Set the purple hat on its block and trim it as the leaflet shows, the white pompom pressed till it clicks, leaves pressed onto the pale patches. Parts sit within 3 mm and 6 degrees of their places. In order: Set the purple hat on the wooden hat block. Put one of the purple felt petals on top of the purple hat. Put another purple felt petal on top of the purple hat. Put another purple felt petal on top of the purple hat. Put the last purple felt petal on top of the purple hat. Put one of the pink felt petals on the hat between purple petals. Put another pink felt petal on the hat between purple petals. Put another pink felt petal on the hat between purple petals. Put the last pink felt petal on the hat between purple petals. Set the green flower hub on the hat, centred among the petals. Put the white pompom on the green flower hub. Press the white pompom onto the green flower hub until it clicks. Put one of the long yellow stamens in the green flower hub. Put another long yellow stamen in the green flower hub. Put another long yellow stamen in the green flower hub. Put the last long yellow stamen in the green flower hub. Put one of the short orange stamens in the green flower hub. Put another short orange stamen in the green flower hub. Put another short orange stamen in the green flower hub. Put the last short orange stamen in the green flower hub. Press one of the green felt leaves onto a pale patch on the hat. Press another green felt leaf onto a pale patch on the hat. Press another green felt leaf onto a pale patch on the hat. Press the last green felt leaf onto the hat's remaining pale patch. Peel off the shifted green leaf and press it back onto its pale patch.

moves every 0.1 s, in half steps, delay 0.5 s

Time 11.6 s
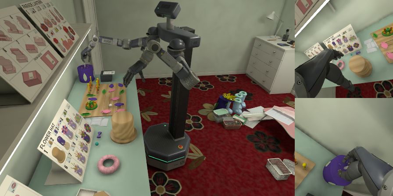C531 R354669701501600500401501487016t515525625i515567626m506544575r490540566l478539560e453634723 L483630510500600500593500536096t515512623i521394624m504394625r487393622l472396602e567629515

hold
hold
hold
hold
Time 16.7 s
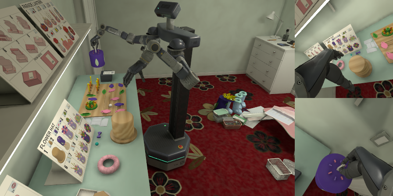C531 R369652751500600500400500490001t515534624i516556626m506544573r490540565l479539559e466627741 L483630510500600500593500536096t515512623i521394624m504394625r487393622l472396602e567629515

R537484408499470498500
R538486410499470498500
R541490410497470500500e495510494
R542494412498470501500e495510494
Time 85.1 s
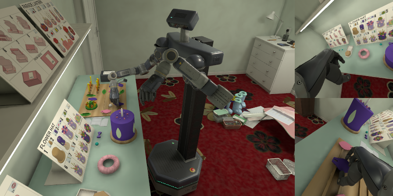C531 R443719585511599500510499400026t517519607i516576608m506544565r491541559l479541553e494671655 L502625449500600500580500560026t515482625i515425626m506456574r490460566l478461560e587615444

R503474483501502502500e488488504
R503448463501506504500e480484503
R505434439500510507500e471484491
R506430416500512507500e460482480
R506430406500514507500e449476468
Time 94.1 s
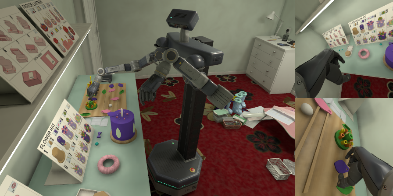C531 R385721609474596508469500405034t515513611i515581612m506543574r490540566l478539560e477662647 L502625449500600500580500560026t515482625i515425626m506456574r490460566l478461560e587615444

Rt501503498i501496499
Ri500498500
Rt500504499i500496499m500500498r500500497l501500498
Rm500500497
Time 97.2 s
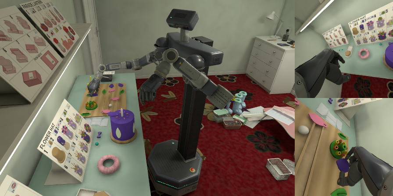C531 R392705600476597509467500406027t516519606i516576607m506545564r490541558l478541552e480659653 L502625450500600500580500560026t515482625i515425626m506456574r490460566l478461560e587615444

R563434424499504496500e467468479
R565436423498504494500e464466472
R565440423498502494500e463466463
R566442421499502496500e460464452
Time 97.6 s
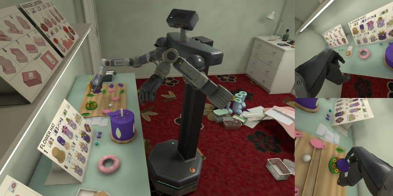C531 R407686582480598509464501407027t516519606i516576607m506545564r490541558l478541552e477653655 L502625449500600500580500560026t515482625i515425626m506456574r490460566l478461560e587615444

R568444420499504496500e460462445
R570448419498504494500e461460437
R568450417498504494500e464460430
R570454416498504497500e468460419
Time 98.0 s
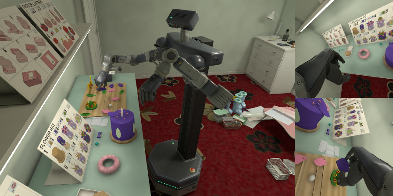C531 R421672565483598509461502408027t516519606i516576607m506545564r490541558l478541552e470646649 L502625449500600500580500560026t515482625i515425626m506456574r490460566l478461560e587615444

R572460415498504497500e474462415
R572464415499504496500e481466410
R573472414499504496500e487466405
R575482413498504497500e497472401
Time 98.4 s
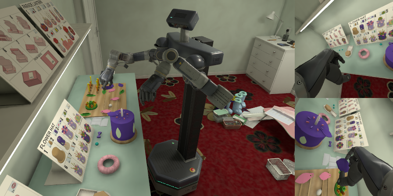C531 R434661549487599509459503409027t516519606i516576607m506545564r490541558l478541552e463639639 L502625449500600500580500560026t515482625i515425626m506456574r490460566l478461560e587615444

R575496413496504495500e505482405
R573512414496502495500e513490406
R568538420498502497500e519508414
R561562431498504497500e520524433
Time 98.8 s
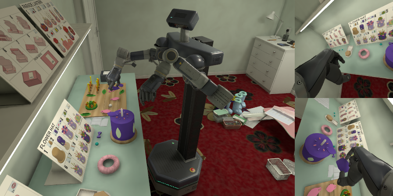C531 R452652527491599508456504410027t516519606i516576607m506545564r490541558l478541552e457629615 L502625449500600500580500560026t515482625i515425626m506456574r490460566l478461560e587615444

R545586450498504497500
R529600469496504495500
R515592484
R506572495498502497500e507536502
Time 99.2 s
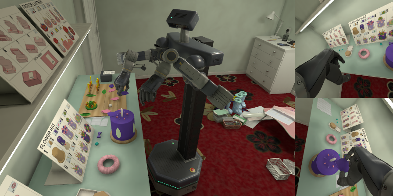C531 R467652509494600508454504411027t516519606i516576607m506545564r490541558l478541552e458626599 L502625449500600500580500560026t515482625i515425626m506456574r490460566l478461560e587615444

R504538502
R502510503
hold
hold
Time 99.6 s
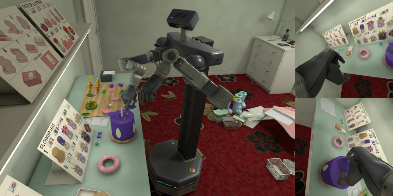C531 R478672496498600507451505413027t516519606i516576607m506545564r490541558l478541552e463637588 L502625449500600500580500560026t515482625i515425626m506456574r490460566l478461560e587615444

hold
hold
R499498506
hold
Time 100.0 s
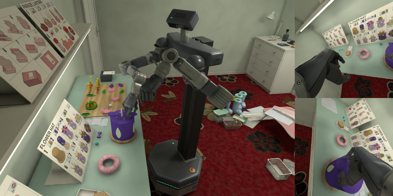C531 R478680495499600506450505413027t516519606i516576607m506545564r490541558l478541552e463639588 L502625449500600500580500560026t515482625i515425626m506456574r490460566l478461560e586615444

hold
R501500504
hold
R500498503
R500504503
R498514504
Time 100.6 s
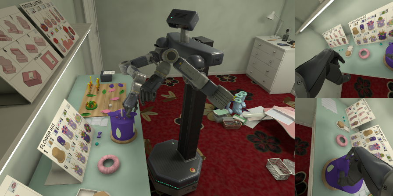C531 R478680496499600506451505413027t516519606i516576607m506545564r490541558l478541552e463640589 L502625449500600500580500560026t515482625i515425626m506456574r490460566l478461560e587615444

R499518506
R500512507
R501506504
R499502496
hold
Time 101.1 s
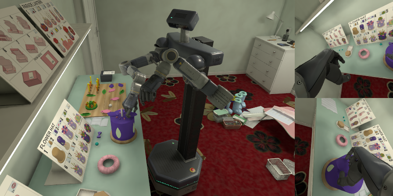C531 R478681496499600506451505413027t516519606i516576607m506545564r490541558l478541552e463641589 L502625449500600500580500560026t515482625i515425626m506456574r490460566l478461560e587615444

R504498502
R506500505
R508502504
R506502501
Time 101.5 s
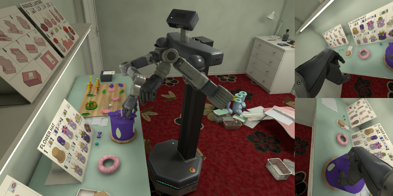C531 R477684496499600506450505413027t516519606i516576607m506545564r490541558l478541552e464642589 L502625449500600500580500560026t515482625i515425626m506456574r490460566l478461560e587615444

R500504500
R500504503
R502504506
R502506506
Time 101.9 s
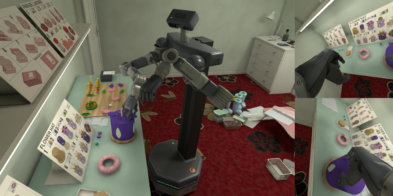C531 R478684496499600506450505413027t516519606i516576607m506545564r490541558l478541552e464642589 L502625449500600500580500560026t515482625i515425626m506456574r490460566l478461560e587615444

R500506503
hold
hold
hold
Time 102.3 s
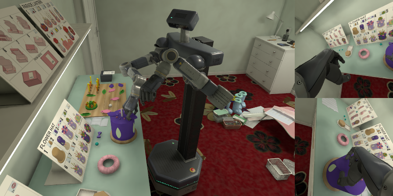C531 R478685496499600506451505413026t516519606i516576607m506545564r490541558l478541552e464643589 L502625449500600500580500560026t515482625i515425626m506456574r490460566l478461560e587615444

Le488512497
Le470534492
Re500502500 Le455548493
Le446550495
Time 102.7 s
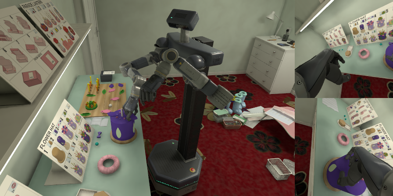C531 R478686495499600506451505413026t516519606i516576607m506545564r490541558l478541552e464643589 L502625449500600500580500560026t515482625i515425626m506456574r490460566l478461560e587615444

Le459534498
hold
R502500503
R502500503
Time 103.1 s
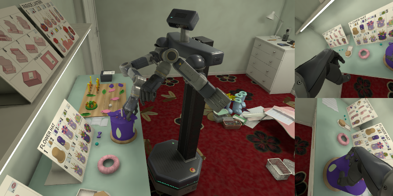C531 R478686495499600506451505413026t516519606i516576607m506545564r490541558l478541552e464643589 L502625449500600500580500560026t515482625i515425626m506456574r490460566l478461560e581622442

hold
hold
L526498488500492500500e532488504
L554498473500480500500e579474509
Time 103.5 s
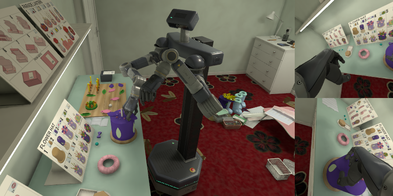C531 R478686495499600506451505413026t516519606i516576607m506545564r490541558l478541552e464643589 L502625449500600500580500560026t515482625i515425626m506456574r490460566l478461560e576626442

L579498462498470501500e604466520
L591498455500466500500e618458535
L595498450500464500500e611470543
L595500450500462500500e584494540
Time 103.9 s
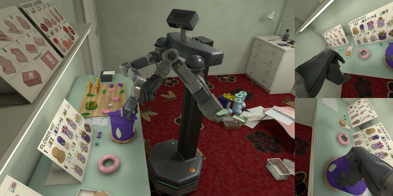C531 R478686495499600506451505413026t516519606i516576607m506545564r490541558l478541552e464643589 L504625448500600500578500562026t515482625i515425626m506456574r490460566l478461560e579625442

L595500450500462500500e563510535
L592498450500464500500
L579500459499470498500e537518523
L562500469499476498500e522516516
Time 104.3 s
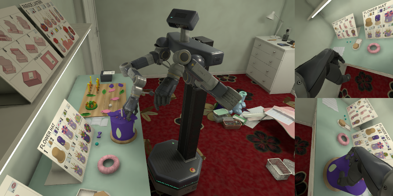C531 R478686495499600506451505413026t516519606i516576607m506545564r490541558l478541552e464643589 L521625439500600500563500578026t515482625i515425626m506456574r490460566l478461560e598619447

L534498485
L509498498500496500500
hold
hold
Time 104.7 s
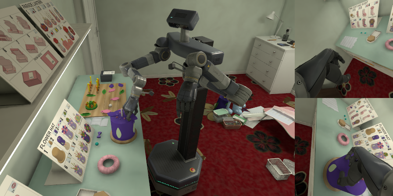C531 R478686495499600506451505413026t516519606i516576607m506545564r490541558l478541552e464643589 L541625427499600500539500592026t515482625i515425626m506456574r490460566l478461560e614620456

L502498503
hold
hold
hold
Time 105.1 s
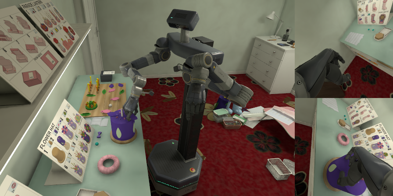C531 R478686496499600506451505413026t516519606i516576607m506545564r490541558l478541552e464643589 L547625424499600500531500595026t515482625i515425626m506456574r490460566l478461560e617622458

L501498504
hold
hold
R500496503t500503500i500497500r500501499
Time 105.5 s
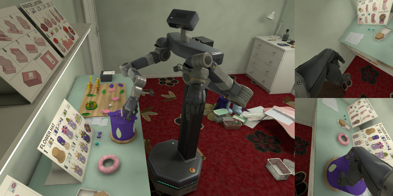C531 R478686495499600506451505413026t516519606i516576607m506545564r490541558l478541552e464643589 L548625424500600500531500595026t515482625i515425626m506456574r490460566l478461560e617622458

Rt500501500i500499500r500501500
R501494504t500499500i500501500r500499500
R502492503t499498500i500502500r500499500
R501486502t500497500i500503501
